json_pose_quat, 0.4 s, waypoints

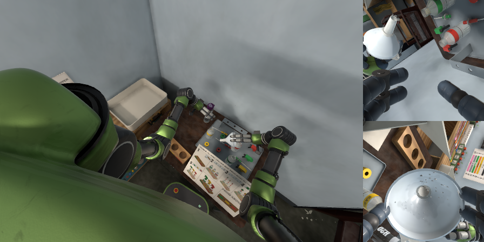R 523 -81 308, -26 82 -50, -44 36 82, 78, tips 0 -47 145, 12 48 147, -12 48 146. L 604 104 308, -5 -91 -41, 62 30 -73, 33, tips 0 25 144, 12 -25 146, -12 -25 146. Base. Camera 94 34 1043, 45 26 -86, 50 -87 0
{"right": {"position": [0.523, -0.081, 0.308], "rotation": [0.002, -0.266, 0.826, 0.498], "gripper": 0.078, "thumb": [0.000, -0.047, 0.145], "index": [0.012, 0.048, 0.147], "middle": [-0.012, 0.048, 0.146]}, "left": {"position": [0.604, 0.104, 0.308], "rotation": [0.157, 0.286, 0.790, -0.519], "gripper": 0.033, "thumb": [0.000, 0.025, 0.144], "index": [0.012, -0.025, 0.146], "middle": [-0.012, -0.025, 0.146]}, "base": [0.000, 0.000, 0.000]}

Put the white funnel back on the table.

{"right": {"position": [0.539, -0.046, 0.329], "rotation": [0.004, -0.029, 0.710, 0.704], "gripper": 0.064, "thumb": [0.000, -0.036, 0.144], "index": [0.012, 0.039, 0.147], "middle": [-0.012, 0.037, 0.146]}, "left": {"position": [0.545, 0.088, 0.334], "rotation": [0.182, 0.182, 0.684, -0.683], "gripper": 0.040, "thumb": [0.000, 0.030, 0.146], "index": [0.012, -0.028, 0.147], "middle": [-0.012, -0.028, 0.147]}}
